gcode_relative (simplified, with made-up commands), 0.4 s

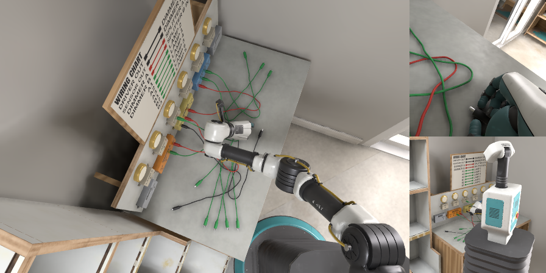R 254 -640 777, 0 -32 -95, -100 1 0, 10, tips 17 29 106, 17 65 108, 6 43 74, -10 40 66, -21 39 60. Base. Camera 339 -236 1985, 5 -29 -96, -100 1 -6

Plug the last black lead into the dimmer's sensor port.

G91 G1 X1.0 Y6.2 Z-1.1 A0.0 B0.0 C0.0 S10.6
M100 (thumb) 0.7 -1.2 0.3
